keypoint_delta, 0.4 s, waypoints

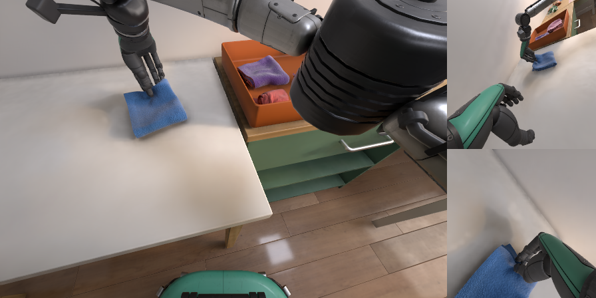R -195 242 369, 11 98 -17, -52 21 83, 0, tips 16 36 125, 21 50 126, 6 48 126, -13 47 121, -28 49 110. L -470 155 169, 9 99 12, -55 15 -82, 66, tips 15 -6 124, 21 -88 125, 4 -88 125, -12 -88 121, -27 -88 110. Base. Head 0 32. Camera 1086, 0 80 59, 100 0 0

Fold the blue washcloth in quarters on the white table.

R507484491498500502498500502t504536483i498479490m499489494r500501500l500501500 L501501500501498504497500496t500500500i500500500m500500500l499499500 B500500500 E502500
